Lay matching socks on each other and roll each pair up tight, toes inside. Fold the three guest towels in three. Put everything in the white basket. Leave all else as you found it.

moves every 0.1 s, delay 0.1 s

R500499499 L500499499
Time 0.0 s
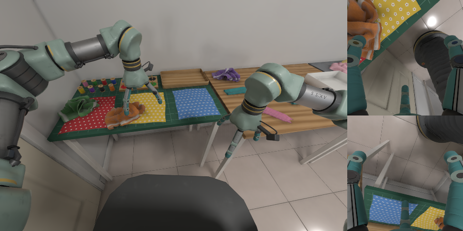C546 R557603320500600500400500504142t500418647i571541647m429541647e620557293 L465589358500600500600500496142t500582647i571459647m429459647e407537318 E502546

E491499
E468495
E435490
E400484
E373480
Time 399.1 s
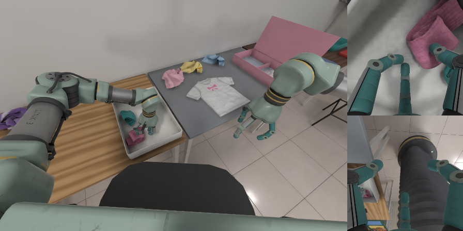C552 R573604315485598490502490400090t500447647i546526646m454526647e637548279 L469651341483598495405482473037t500556647i510494646m490494647e420562321 E503552

L499505499500501499500
L499503499
hold
hold
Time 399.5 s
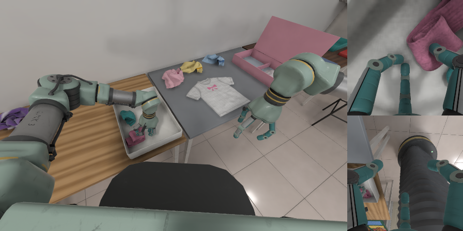C552 R573604315485598490502490400090t500447647i546526646m454526647e637548279 L469653341484599495405483474037t500556647i510494646m490494647e420564320 E503552

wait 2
L498500499t500494500i498501500m502501500
L497501499501500501500
L495501498
L495501498500500501500t500495500
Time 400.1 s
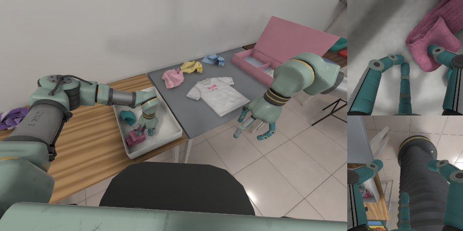C552 R573604315485598490502490400090t500447647i546526646m454526647e637548279 L468653341483598495405483474033t500553647i509495646m491495647e419564320 E503552

L495500498500500501500t500495500
L495500498t500495500
L495500498500500501500t500495500
L495500498500500502500t500495500
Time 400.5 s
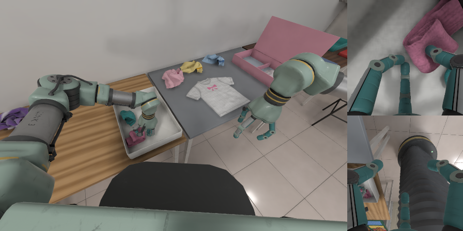C552 R573604315485598490502490400090t500447647i546526646m454526647e637548279 L467653341482598495405481474029t500548646i508495646m492495647e419564320 E503552

L495500498t500495500
L495500498499500502500t500495500
L495499498499500502500t500495500
L495499498499500502500t500495500
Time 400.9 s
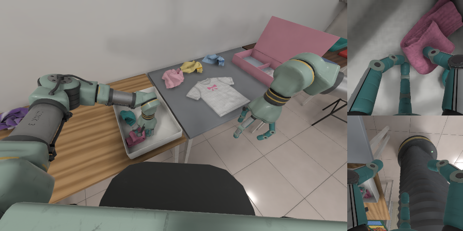C552 R573604315485598490502490400090t500447647i546526646m454526647e637548279 L466653340479598495406479474026t500544646i508495646m492495647e420563321 E503552

L495499498500500502500t500496500
L495500498500500502500t500496500
L495500498500500503500t500496500
L495500498499500503500t500496500
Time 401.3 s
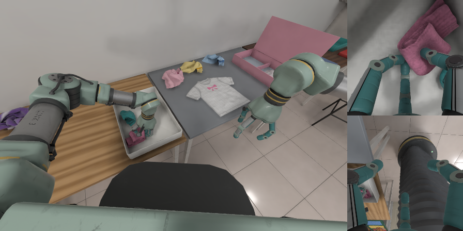C552 R573604315485598490502490400090t500447647i546526646m454526647e637548279 L464653340477597494406476474023t500539646i508495646m492495647e420563321 E503552

L495499498499500503500t500496500
L495499498499500503500t500496500
L495499498499500504500t500496500
L495500498499500504500t500496500
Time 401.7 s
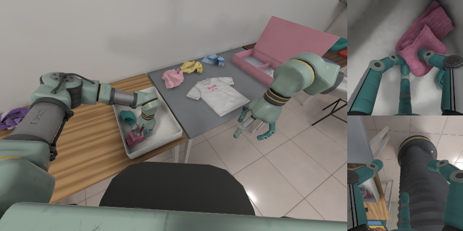C552 R573604315485598490502490400090t500447647i546526646m454526647e637548279 L463653340473596493407472474020t500534646i508495646m492495647e421562321 E503552

L495500498499500505500t500496500
L495500498499500505500t500496500
L495500498499500505500t500496500
L495500498498500506500t500496500
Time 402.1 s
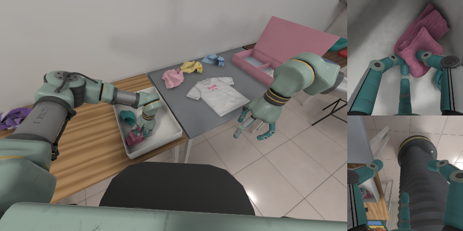C552 R573604315485598490502490400090t500447647i546526646m454526647e637548279 L462653339468594492409467475017t500530646i508495646m492495647e423562322 E503552

L495500498498500507500t500496500
L495500498498500508500t500496500
L495500498498500509500t500495500
L495500498497500510500t500495500
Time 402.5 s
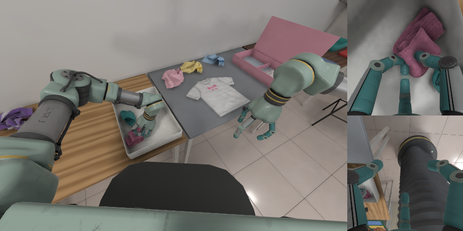C552 R573604315485598490502490400090t500447647i546526646m454526647e637548279 L460653339461592490412460475015t500527647i508495646m492495647e427561323 E503552

L496500498497500511500t500495500
L496500498497500512500t500494500
L497500498497500511500t500494499
L497500498498500510500t500493499
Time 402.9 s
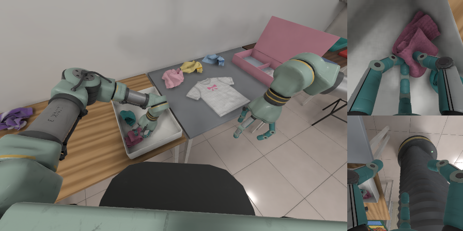C552 R573604315485598490502490400090t500447647i546526646m454526647e637548279 L459653339451586487417449477013t500524648i508495646m492495647e433561325 E503552

Lt500492499
Lt500497499i500501500m501501500
Lt500493497i494505497m507505497
Lt500488494i488508493m513508492
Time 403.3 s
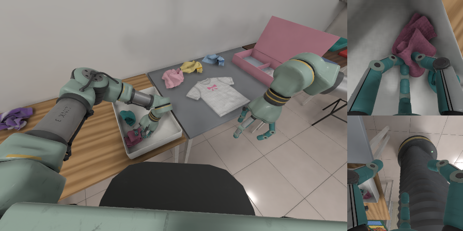C552 R573604315485598490502490400090t500447647i546526646m454526647e637548279 L459653338445582486421443478011t500521648i508494646m492495647e439562325 E503552

Lt500485493i485510490m516510490
L499499499i487509491
hold
hold
Lm514508491
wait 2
L500498500500500499500
L501497501500500498500
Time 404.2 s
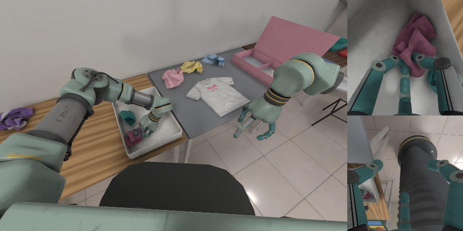C552 R573604315485598490502490400090t500447647i546526646m454526647e637548279 L459653338445582485421443478006t500520647i505497645m495497646e439562325 E503552

L504495503501499496500
L505494504501499494500
L507492505502499493500
L508492506502499492500
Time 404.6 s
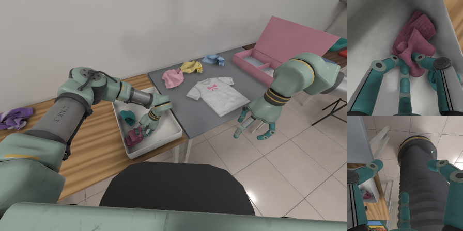C552 R573604315485598490502490400090t500447647i546526646m454526647e637548279 L460652339448584486419446477006t500520647i505497645m495496646e438561325 E503552

L509491507503499491500
L509491508503499491500
L509490508503499491500
L509490508502499491500
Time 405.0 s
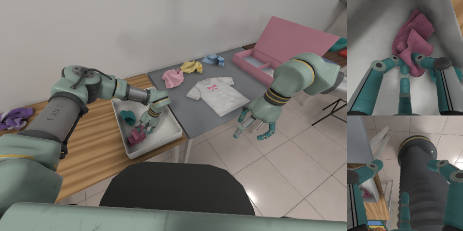C552 R573604315485598490502490400090t500447647i546526646m454526647e637548279 L463650342456589488415455475006t500520647i505497645m495496646e435560325 E503552

L509490508502499491500
L508491509502499491500
L508491509503498491500
L508491509503498490500
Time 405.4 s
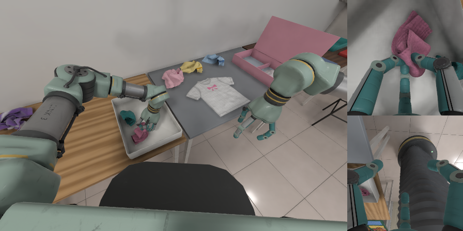C552 R573604315485598490502490400090t500447647i546526646m454526647e637548279 L466647345465593489411463473006t500520647i505497645m495496646e431559325 E503552

L507491509503498490500
L507490509503498491500
L507491509503499491500
L507491509503498491500
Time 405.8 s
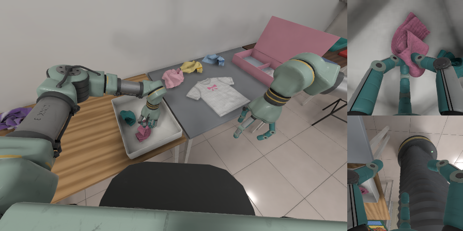C552 R573604315485598490502490400090t500447647i546526646m454526647e637548279 L469645348475596492409473470006t500519647i505497645m495496646e428558324 E503552

L507491510503499491500
L507491510503498491500
L506491510503498491500
L506492510503498490500
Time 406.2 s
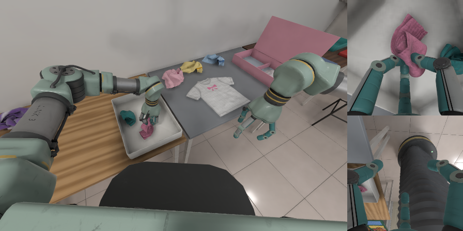C552 R573604315485598490502490400090t500447647i546526646m454526647e637548278 L472643351484599494407483468006t500519647i505496645m495496646e425558323 E503552

L506493510503498490500
L507494511504498489500
L507495511505497489500
L507495511505497488500
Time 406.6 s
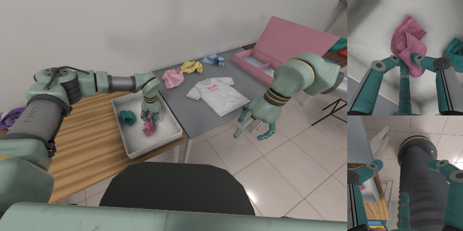C552 R573604315485598490502490400090t500447647i546526646m454526647e637548278 L475641355494600497407494465006t500519646i505496645m495496646e421559322 E503552

L506495510505497488500
L505496510505497488500
L505497508504498490500
L504497507504498491500
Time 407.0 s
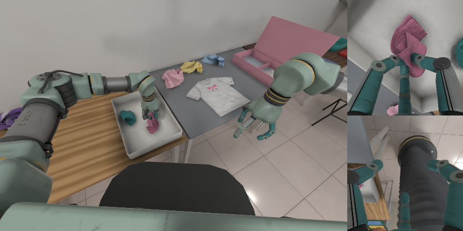C552 R573604315485598490502490400090t500447647i546526646m454526647e637548278 L477640359507600503408507462006t500519646i505496645m495496646e417561320 E503552

hold
hold
L500498500
hold
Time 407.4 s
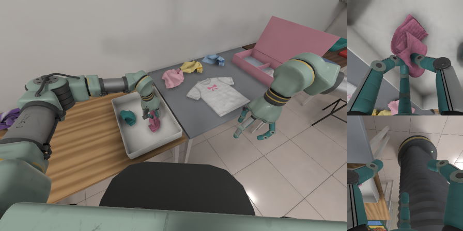C552 R573604315485598490502490400090t500447647i546526646m454526647e638548278 L478640360513599506409514461006t500519646i505496645m495496646e415563318 E503552

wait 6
L499499499501499498500
L499498499502498495500
L498498498503498492500
L498498498505497489500
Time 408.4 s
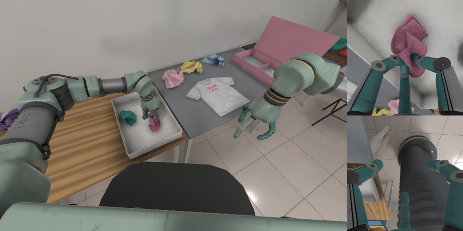C552 R573604315485598490502490400090t500447647i546526646m454526647e637548278 L478639361515599507410516460006t500519646i505496645m495496646e414564318 E503552

L497498497506497487500e477511486
L496498498507496486500
L496498497507496485500
L495499497507495484500
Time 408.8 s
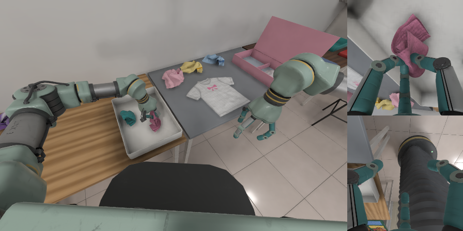C552 R573604315485598490502490400090t500447647i546526646m454526647e638548278 L478639360527595513414530459006t500519646i505496645m495496646e407567314 E503552

L496499497508495484500
L495499497508495484500
L495499496508495484500
L494500496508495485500
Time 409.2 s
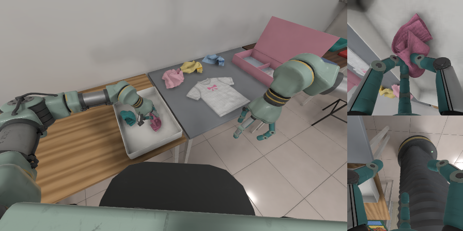C552 R573604315485598490502490400090t500447647i546526646m454526647e638548279 L477639360541588523423547458005t500518646i505496645m495496646e398572307 E503552

L494501495508494485500
L493501494509493486500e482528470
L493501493509493486500e483532466
L492502492509493486500e485534464
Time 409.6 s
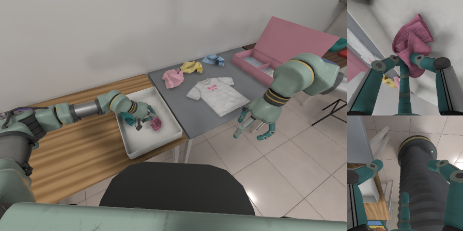C552 R573604315485598490502490400090t500447647i546526646m454526647e638548279 L476640359553578533434562458005t500518646i505496646m495496646e391579298 E503552

L491502493507493489500e488529468
L492502493506494491500e491524473
L493502494504495495500e494518480
L494502493503496496500e496514484
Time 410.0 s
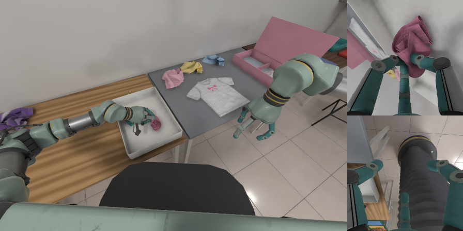C552 R566606315485598490501490400090t500447647i546526646m454526647e630550277 L467642358559569542444572459005t500518646i506496646m495495646e379589288 E503552

L494503493502496498500e498513486
L493503493501496498500e499513486
L493503493501497499500e500514486
L493503493501497499500e500514486
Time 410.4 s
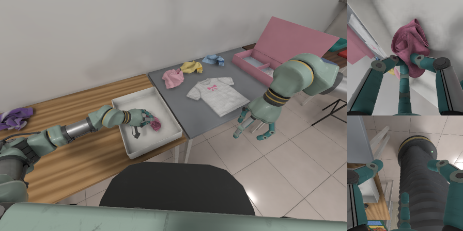C552 R565605315485598490501490400090t500447647i546526646m454526647e630550277 L465643356559567546448575458005t500518646i506496646m495495646e378594283 E503552

L494504493501497499500e500513487
L494504493e500512488
L494504494e500510489
L494504494500499500500e501509490
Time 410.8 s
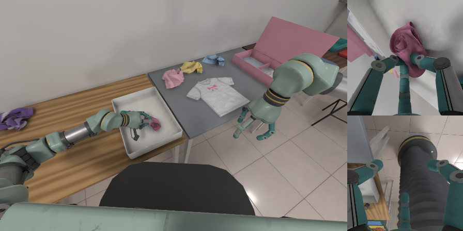C552 R566605315485598490501490400090t500447647i546526646m454526647e630550278 L463644354558566548450575457005t500518646i506496646m495496646e377597279 E503552

L495504495500499500500e501509491
L496504495e502509492
L496503496500499500500e502509493
L497502496e502508493
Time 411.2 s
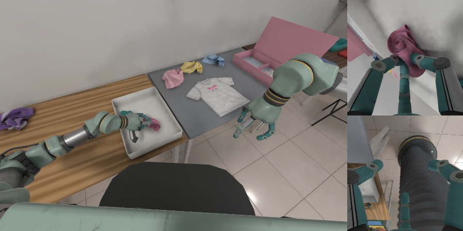C552 R565605315485598490501490400090t500447647i546526646m454526647e630550278 L461646353557566549450575457005t500518646i506496646m495496646e377600275 E503552

hold
hold
hold
hold
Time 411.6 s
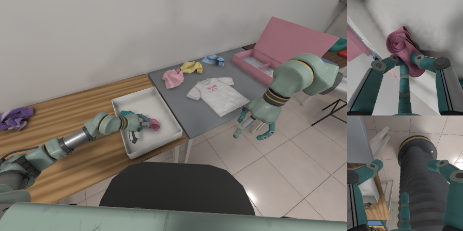C552 R565605315485598490501490400090t500447647i546526646m454526647e630550278 L461647352557566549450575457005t500518646i506496646m495496646e378602273 E503552

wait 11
L499499499499500502500
L499500499496500505500
L499500498493501509500e506496515
L499501498491502512500
L499501497489503515500
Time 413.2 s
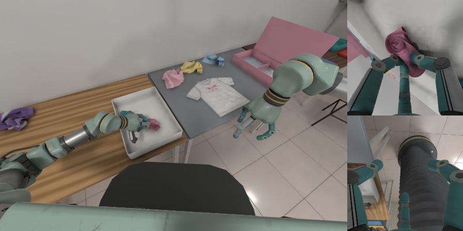C552 R565605315485598490501490400090t500447647i546526646m454526647e630550278 L460647352555570547447572454005t500518646i506496646m495496646e378601275 E503552

L499501497487503517500
L500501498486503518500
L500501498486503518500
L501501498486503518500
